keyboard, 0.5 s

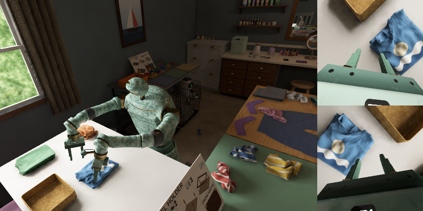R -551 815 852, 0 95 -31, -93 -11 -35, 55. L -387 813 717, -31 94 -13, 0 14 99, 53. Base. Camera 920, -3 49 87, 100 6 0

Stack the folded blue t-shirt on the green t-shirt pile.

R> d4 f10 s3 k2 e17 l5 L> d1 f10 w6 i4 q19 j4
